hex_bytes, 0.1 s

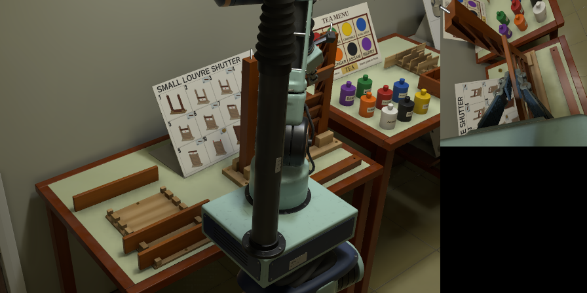R 275 857 1694, 24 78 58, 59 35 -73, 10. Base. Camera 1169, 0 55 84, 100 -1 0

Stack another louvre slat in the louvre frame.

7FA7E18137F67F97FCFF2800800800
